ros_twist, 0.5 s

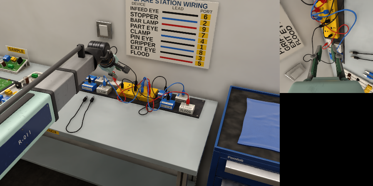R 892 70 168, 68 5 -73, -73 17 -67, 28. Base. Camera -130 -475 753, 79 33 -52, 39 -92 1

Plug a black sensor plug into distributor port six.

twist: {linear: {x: -0.048, y: 0.121, z: -0.015}, angular: {x: -1.07, y: -0.33, z: 1.06}}
gripper: {position: 0.029}
cmd_vel: {linear: {x: 0.000, y: 0.000}, angular: {z: 0.000}}
